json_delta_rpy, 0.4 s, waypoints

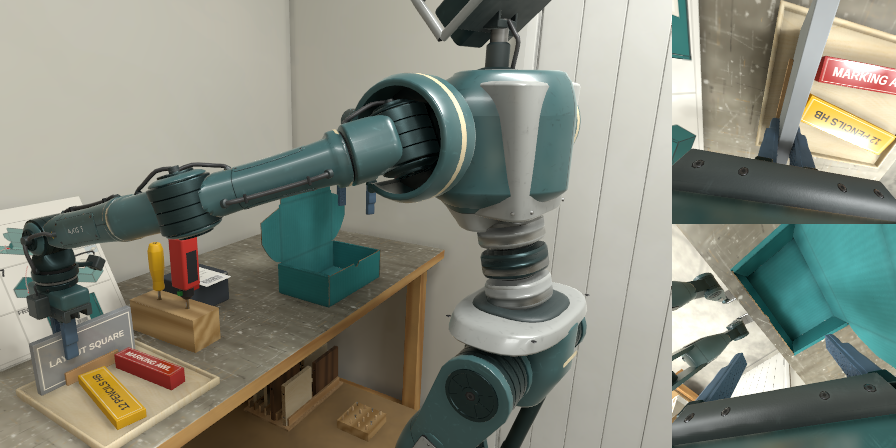R 442 -124 218, -1 0 -100, 98 -21 -1, 110. L 507 561 65, 0 0 -100, -98 -17 0, 14. Base. Camera -367 804 507, 66 -70 -27, -73 -69 0

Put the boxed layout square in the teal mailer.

{"left": {"position": {"x": -0.2, "y": 0.0, "z": 17.0}, "rotation": {"roll": 0.1, "pitch": -0.1, "yaw": 0.0}, "grip": 0.00}, "base": {"forward": 0.1, "left": 0.0, "turn_left": 0.0}}
